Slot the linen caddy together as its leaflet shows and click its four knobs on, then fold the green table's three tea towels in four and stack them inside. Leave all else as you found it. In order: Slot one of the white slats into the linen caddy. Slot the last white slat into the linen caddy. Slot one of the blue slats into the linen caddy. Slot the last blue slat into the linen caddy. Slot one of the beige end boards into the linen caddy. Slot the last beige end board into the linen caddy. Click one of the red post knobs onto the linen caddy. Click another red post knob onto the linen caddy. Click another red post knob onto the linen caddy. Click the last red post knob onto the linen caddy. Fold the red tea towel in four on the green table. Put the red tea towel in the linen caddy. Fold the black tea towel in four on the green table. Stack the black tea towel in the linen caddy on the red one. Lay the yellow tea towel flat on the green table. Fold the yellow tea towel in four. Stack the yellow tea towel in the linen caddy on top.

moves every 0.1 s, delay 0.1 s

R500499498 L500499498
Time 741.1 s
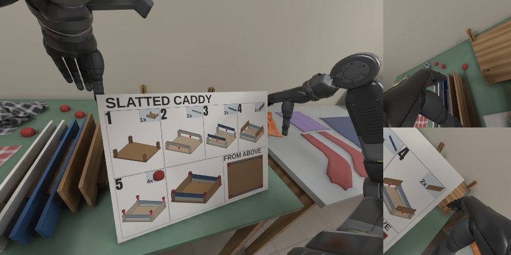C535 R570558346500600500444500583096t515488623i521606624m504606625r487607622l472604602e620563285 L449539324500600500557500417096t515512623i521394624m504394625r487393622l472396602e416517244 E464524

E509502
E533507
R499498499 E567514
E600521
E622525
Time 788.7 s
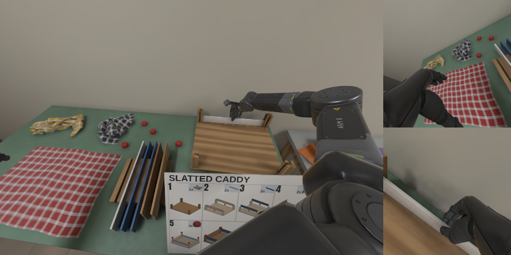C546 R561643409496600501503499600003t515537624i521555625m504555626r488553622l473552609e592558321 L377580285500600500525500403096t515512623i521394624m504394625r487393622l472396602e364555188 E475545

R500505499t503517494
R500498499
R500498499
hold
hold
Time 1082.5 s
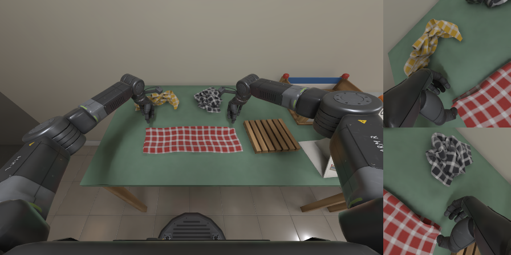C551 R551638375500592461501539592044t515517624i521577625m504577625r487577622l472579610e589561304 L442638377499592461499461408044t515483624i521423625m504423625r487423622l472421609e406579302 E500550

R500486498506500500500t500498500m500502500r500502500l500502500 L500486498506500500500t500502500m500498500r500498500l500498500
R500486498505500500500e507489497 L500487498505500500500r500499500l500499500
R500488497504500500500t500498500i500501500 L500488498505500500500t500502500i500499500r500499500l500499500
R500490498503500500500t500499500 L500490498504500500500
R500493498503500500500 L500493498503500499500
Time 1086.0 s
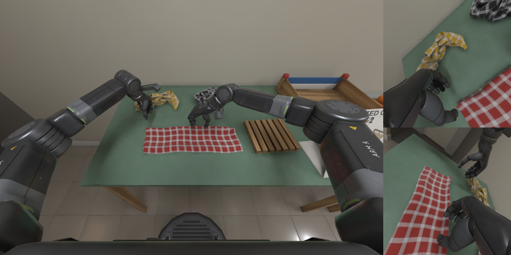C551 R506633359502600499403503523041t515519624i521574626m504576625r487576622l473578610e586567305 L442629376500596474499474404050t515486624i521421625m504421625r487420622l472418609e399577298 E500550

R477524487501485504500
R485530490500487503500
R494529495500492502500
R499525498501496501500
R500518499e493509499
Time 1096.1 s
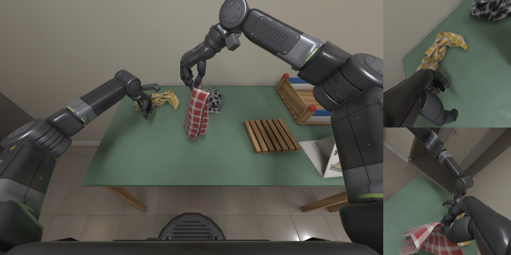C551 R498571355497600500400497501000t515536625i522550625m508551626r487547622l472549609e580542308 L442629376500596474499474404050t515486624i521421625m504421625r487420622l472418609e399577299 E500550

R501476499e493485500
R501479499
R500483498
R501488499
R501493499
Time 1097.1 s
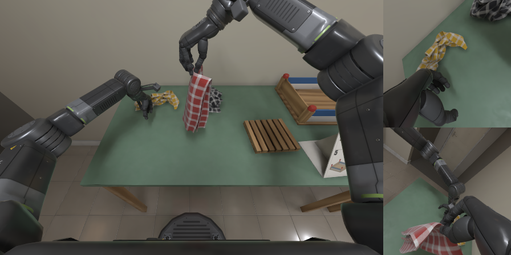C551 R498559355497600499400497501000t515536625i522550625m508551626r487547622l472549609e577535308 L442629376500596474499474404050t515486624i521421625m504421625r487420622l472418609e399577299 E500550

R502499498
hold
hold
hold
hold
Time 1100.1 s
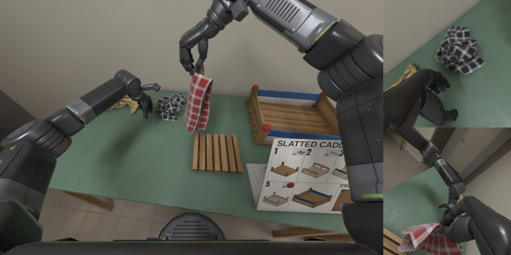C551 R498559355497600499400497501000t515536625i522550626m509551626r487547622l472549609e580535309 L442629377499596474499474404050t515486624i521421625m504421625r487420622l472418609e402577299 E500550

B514434514
B513436513
B512439513
B512443512
B511447511
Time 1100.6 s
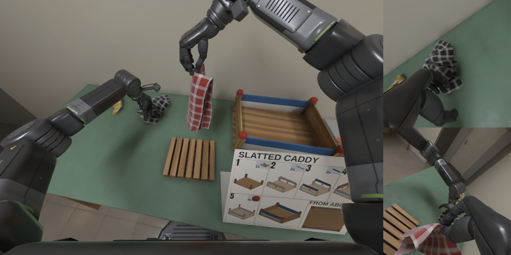C551 R498559355497600499400497501000t516537625i522550625m509551626r487547622l472549609e580535308 L442629376500596474499474404050t515486624i521421625m504421625r487420621l472418609e402577299 E500550

B510451510
B509455509
B508461508
B507465507
B506471506
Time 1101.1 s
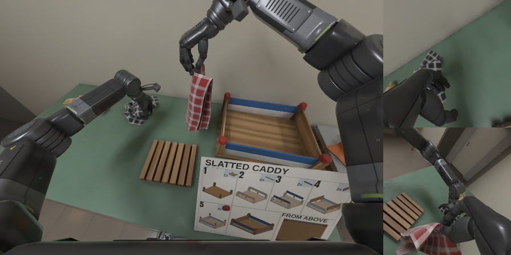C551 R498559355497600499400497501000t515537625i522550625m509551626r487547622l472549609e577535307 L442629376499596474499474404050t515486624i521421625m504421625r487420621l472418609e399577298 E500550

B505477505
B503484504
B502490502
hold
hold
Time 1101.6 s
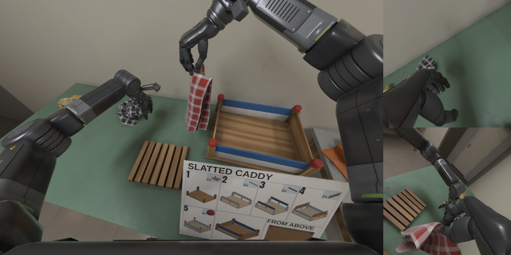C551 R498559355497600499400497501000t515537625i522550626m509551626r487547622l472549609e576535307 L442629376499596474499474404050t515486624i521421625m504421625r487420622l472418609e398577298 E500550

hold
hold
hold
hold
E498499
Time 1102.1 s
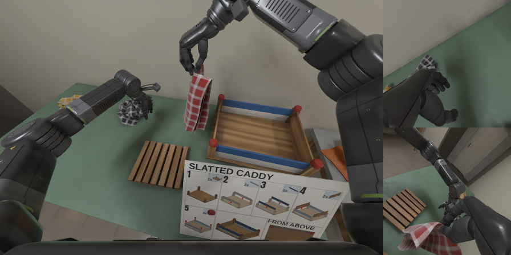C551 R499559355497600499400497501000t515537625i522550626m509551626r487547622l472549609e577535308 L442629376500596474499474404050t515486624i521421625m504421625r487420621l472418609e400577299 E500550

E482496
E453491
E423486
E406484
E411484
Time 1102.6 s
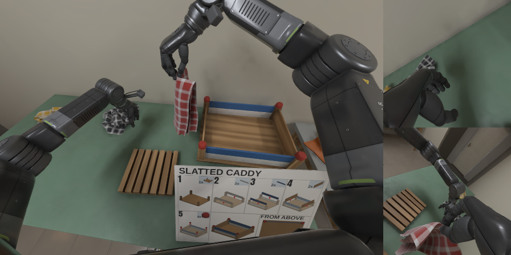C549 R479559353498600499401497486000t515537625i522550626m509551626r487547622l472549609e564536319 L420630366504596474514474405050t515486624i521421625m504421625r487420622l472418609e389578282 E491548

E436489
hold
hold
hold
hold
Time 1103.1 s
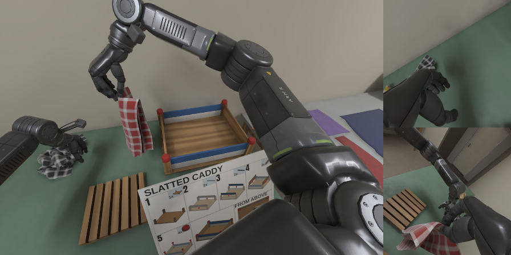C546 R439561340498600498411497455000t515537625i522550626m509551626r487547622l472549609e531537335 L379631333512596476543474414050t515486624i521421625m504421625r487420621l472418609e377579245 E472545

hold
hold
hold
hold
hold
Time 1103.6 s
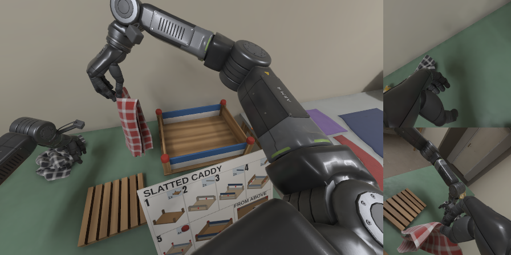C546 R439561340498600498411497454000t515537625i522550626m509551626r487547622l472549609e531537335 L379631333512596476544474414050t515486624i521421625m504421625r487420622l472418609e377579244 E472545

hold
hold
hold
hold
hold
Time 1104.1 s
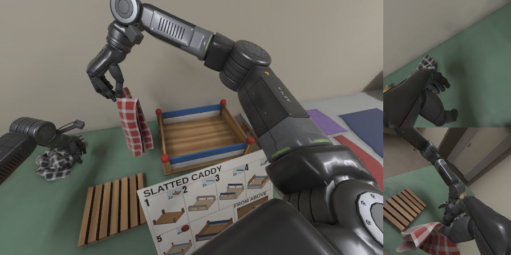C546 R439561340498600498411497454000t515537625i522550626m509551626r487547622l472549609e531537335 L379631333512596476544474414050t515486624i521421625m504421625r487420621l472418609e377579244 E472545

hold
hold
hold
hold
hold
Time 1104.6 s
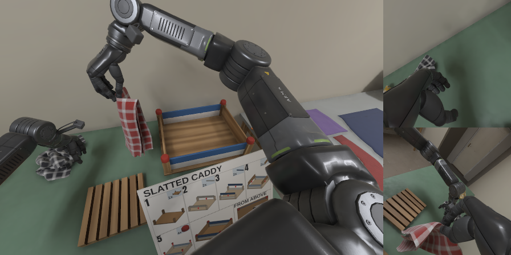C546 R439561340498600498411497454000t515537625i522550626m509551626r487547622l472549609e531537335 L379631333512596476544474414050t515486624i521421625m504421625r487420622l472418609e377579244 E472545

hold
hold
hold
hold
hold
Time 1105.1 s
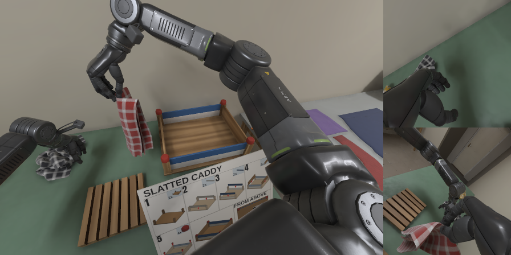C546 R439561340498600498411497454000t515537625i522550626m509551626r487547622l472549609e531537335 L379631333512596476544474414050t515486624i521421625m504421625r487420622l472418609e377579244 E472545

hold
hold
hold
hold
hold
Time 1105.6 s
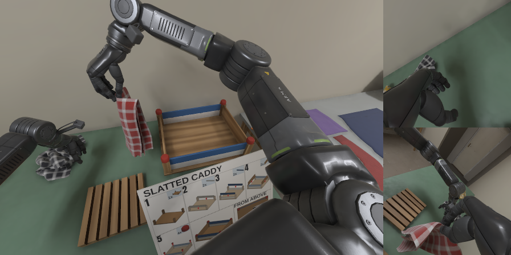C546 R439561340498600498411497454000t515537625i522550626m509551626r487547622l472549609e531537335 L379631333512596476544474414050t515486624i521421625m504421625r487420621l472418609e377579244 E472545

hold
hold
hold
hold
hold
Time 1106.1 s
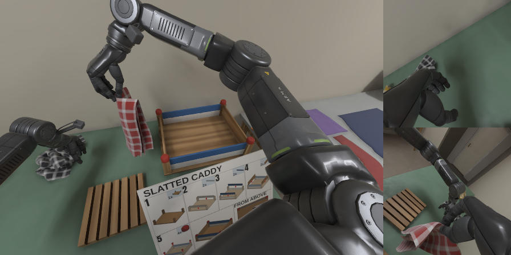C546 R439561340498600498411497454000t515537625i522550626m509551626r487547622l472549609e531537335 L379631333512596476544474414050t515486624i521421625m504421625r487420621l472418609e377579244 E472545

hold
hold
hold
hold
hold
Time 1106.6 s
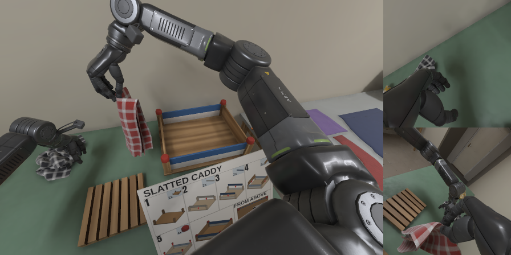C546 R439561340498600498411497454000t515537625i522550626m509551626r487547622l472549609e531537335 L379631333512596476544474414050t515486624i521421625m504421625r487420622l472418609e377579244 E472545

hold
hold
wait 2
R504498502
R507497506500501500500
R510496511500502500500
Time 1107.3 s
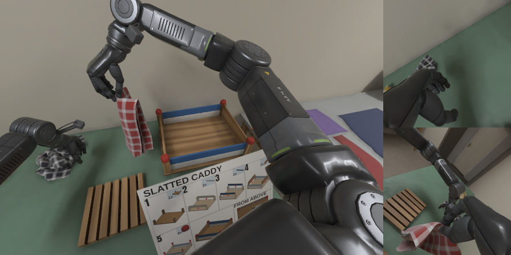C546 R439561341498600498411497454000t515537625i522550626m509551626r487547622l472549609e531537335 L379631333512596476544474414050t515486624i521421625m504421625r487420621l472418609e377579244 E472545

R513496514500502500500
R515496516501502500500
R517496517501503499500
R518495518500503499500
R518495518500503500500
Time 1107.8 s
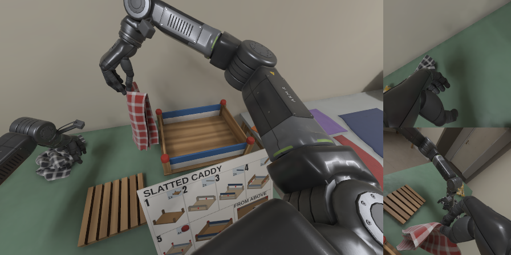C546 R445559348499600499409498458000t515537625i522550626m509551626r487547622l472549609e535537336 L379631333512596476544474414050t515486624i521421625m504421625r487420622l472418609e377579244 E472545

R519496517501503500500
R520497517501503499500e511497500
R520497515500503499500e512496499
R521497514500503499500
R522497512501503500500
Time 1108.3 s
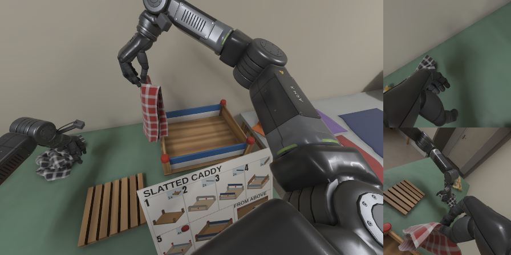C546 R455558358499600499407499463000t515537625i522550626m509551626r487547622l472549609e541536336 L379631333512596476544474414050t515486624i521421625m504421625r487420621l472418609e377579244 E472545

R523497511501503500500
R524498509500503500500
R524499508500502499500
R525499507500502499500
R525499507500502500500
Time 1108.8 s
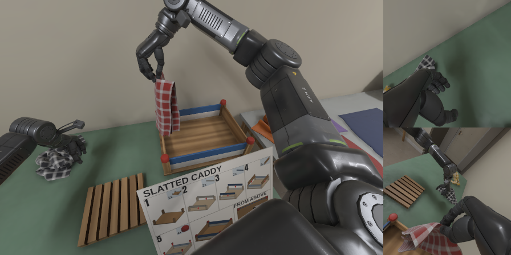C546 R467557364500600500405500468000t515537625i522550626m509551626r487547622l472549609e549537336 L379631333512596476544474414050t515486624i521421625m504421625r487420621l472418609e377579244 E472545

R524499507500502500500
R525500507500502500500e517500498
R525500506
R525499506500501500500
R524499506500502500500
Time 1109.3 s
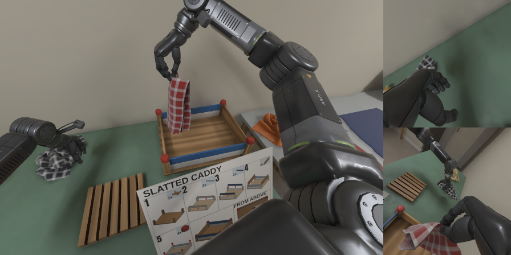C546 R480558368500600500404500471000t515537625i522550626m509551626r487547622l472549609e559538335 L379631333512596476544474414050t515486624i521421625m504421625r487420622l472418609e377579244 E472545

R524499506500502500500
R525500506500502500500
R525500506500502499500
R525500505
R524500505500502500500
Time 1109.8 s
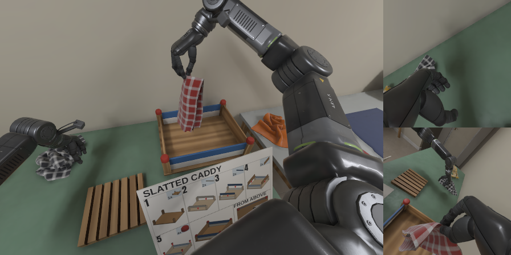C546 R493558372500600500403500475000t515537625i522550626m509551626r487547622l472549609e567540333 L379631333512596476544474414050t515486624i521421625m504421625r487420621l472418609e377579244 E472545

R524500505e515500494
R525500505500502500500
R525500504
R524502504
R524503504
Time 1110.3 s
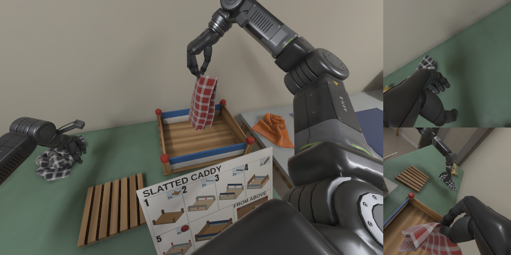C546 R506559375500600500403500478000t515537625i522550626m509551626r487547622l472549609e575541331 L379631333512596476544474414050t515486624i521421625m504421625r487420621l472418609e377579244 E472545

R524504505
R523506505
R523507504
R523508503
R522508504
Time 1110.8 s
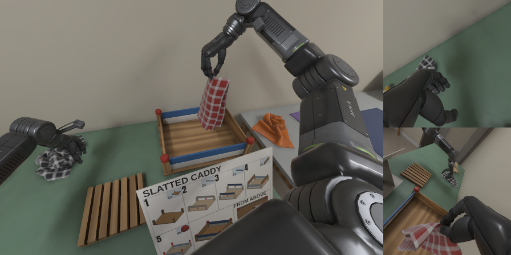C546 R518562378500600500403500477000t515537625i522550626m509551626r487547622l472549609e581544328 L379631333512596476544474414050t515486624i521421625m504421625r487420621l472418609e377579244 E472545

R522510504
R521512503
R519513503
R518515503e508503496
R516517503
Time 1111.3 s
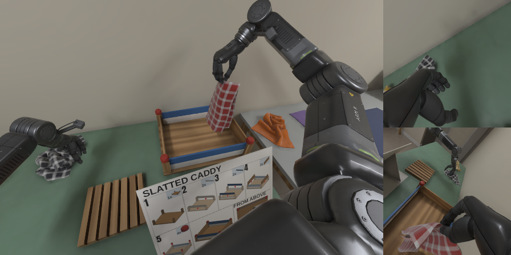C546 R530568380500600500403500478000t515537625i522550626m509551626r487547622l472549609e586547326 L379631333512596476544474414050t515486624i521421625m504421625r487420622l472418609e377579244 E472545

R514518502
R511518501
R509516500
R507512500
R505509499
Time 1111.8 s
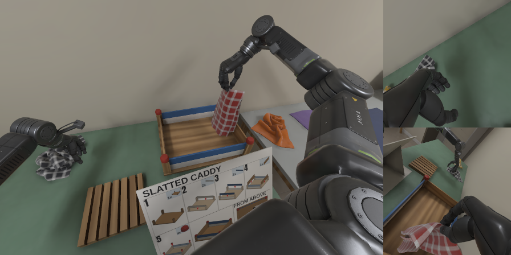C546 R536578382500600500403500477000t515537625i522550626m509551626r487547622l472549609e589550324 L379631333512596476544474414050t515486624i521421625m504421625r487420621l472418609e377579244 E472545

R502504499
hold
hold
hold
hold
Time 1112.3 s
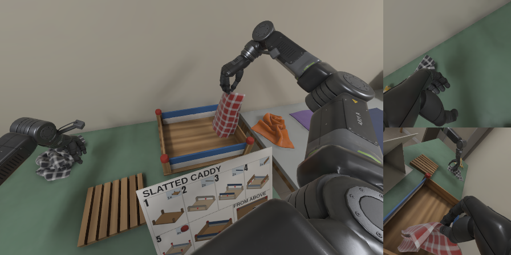C546 R538581383500600500403500477000t515537625i522550626m509551626r487547622l472549609e590551323 L378631333512596476544474414050t515486624i521421625m504421625r487420621l472418609e377579244 E472545

hold
R498498498
R497498497
hold
hold
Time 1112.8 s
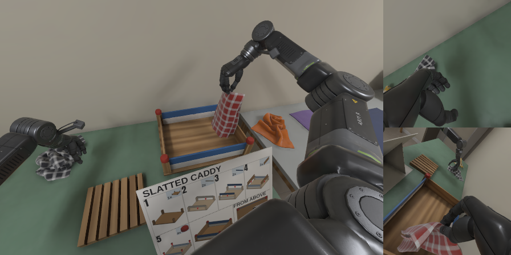C546 R538581383500600500403500477000t515537625i522550626m509551626r487547622l472549609e590551323 L378631333512596476544474414050t515486624i521421625m504421625r487420621l472418609e377579244 E472545

R500498499
hold
hold
hold
hold
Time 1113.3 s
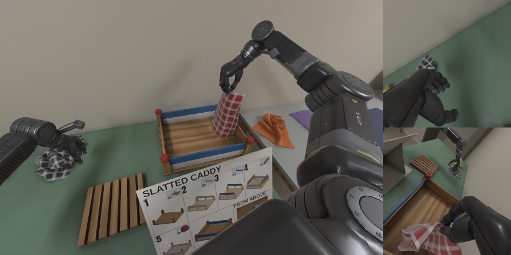C546 R538581382500600500403500477000t515537625i522550626m509551626r487547622l472549609e590551323 L378631333512596476544474414050t515486624i521421625m504421625r487420622l472418609e377579244 E472545

hold
hold
hold
hold
hold
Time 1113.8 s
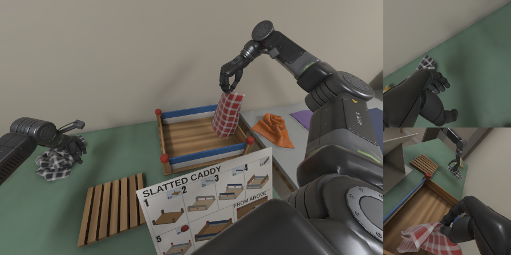C546 R538581382500600500403500477000t515537625i522550626m509551626r487547622l472549609e590551323 L378631333512596476544474414050t515486624i521421625m504421625r487420621l472418609e377579244 E472545

hold
hold
hold
hold
hold
